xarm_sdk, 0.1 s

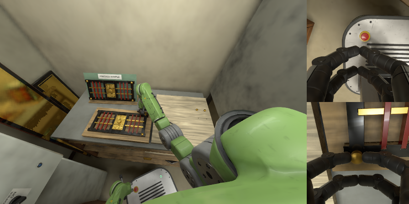R 544 -147 812, 0 0 -100, 49 87 0, 13, tips 19 -15 130, 18 13 130, -18 7 128, -18 -7 128. L 159 157 492, 0 0 -100, 0 -100 0, 0, tips 18 9 146, 18 -4 146, -18 -6 146, -18 7 146. Base. Head -22 50. Camera 102 -29 1498, 59 -24 -77, -38 -92 0
right.set_servo_cartesian([543.7, -147.5, 812.3, -179.9, 0.1, 151.0])
right.set_gripper_position(85)
right.move_thumb(18.8, -15.3, 130.3)
right.move_index(18.4, 13.3, 130.1)
right.move_middle(-18.4, 6.7, 127.5)
right.move_ring(-18.4, -6.5, 127.5)
left.set_servo_cartesian([158.6, 157.2, 491.9, -180.0, 0.1, 0.0])
left.set_gripper_position(0)
left.move_thumb(18.4, 8.6, 145.9)
left.move_index(18.4, -4.4, 146.3)
left.move_middle(-18.4, -6.4, 146.0)
left.move_ring(-18.4, 6.7, 146.0)
base.move(0.0, 0.0, 0.0)
head.move(-22.4, 50.3)

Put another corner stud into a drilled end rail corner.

right.set_servo_cartesian([543.4, -147.8, 809.5, -180.0, 0.1, 151.0])
right.set_gripper_position(0)
right.move_thumb(18.7, -10.0, 127.5)
right.move_index(18.4, 4.4, 125.9)
right.move_middle(-18.4, 4.8, 126.0)
right.move_ring(-18.4, -4.6, 126.0)
left.set_servo_cartesian([158.8, 157.2, 491.9, -180.0, 0.1, 0.0])
left.move_thumb(18.4, 5.7, 144.6)
left.move_index(18.4, -0.7, 144.8)
left.move_middle(-18.4, -2.8, 144.5)
left.move_ring(-18.4, 3.4, 144.1)
